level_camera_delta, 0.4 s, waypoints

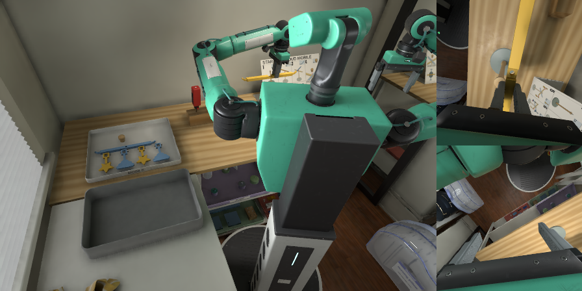R 610 422 805, 0 100 0, -100 0 9, 110. L 296 559 1178, -1 100 1, -32 -1 95, 17. Base. Camera 890, 1 66 75, 100 -2 0

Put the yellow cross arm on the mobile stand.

R500500500 L559516506501500500484 B500500500
